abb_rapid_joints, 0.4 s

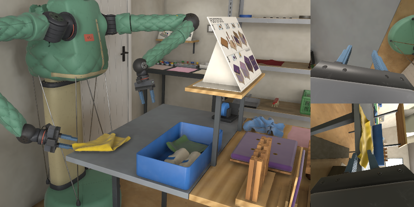R joints 55 94 -123 120 -114 -42 76, 404 -482 816, 79 56 -26, 21 15 97, 30. L joints 96 28 -126 135 -127 69 27, 499 39 901, 26 -1 -97, -97 0 -26, 60. Torso joints 763. Base. Camera 1311 -1423 1385, -44 85 -28, 88 47 2
T_ROB_R: MoveAbsJ [55.4,93.9,-123.3,119.9,-114.2,-42.4,75.7], vmax, fine, tool0;
T_ROB_R: g_MoveTo 30.5;
T_ROB_L: MoveAbsJ [95.7,27.9,-125.9,135.0,-126.6,69.1,26.8], vmax, fine, tool0;
T_ROB_L: g_MoveTo 59.9;
Set_torso [763.2];
Set_base [0.0,0.0,0.0];

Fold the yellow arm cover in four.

T_ROB_R: MoveAbsJ [55.3,93.9,-123.3,119.7,-114.4,-42.6,75.9], vmax, fine, tool0;
T_ROB_R: g_MoveTo 15.5;
Set_base [-0.1,-0.1,0.0];
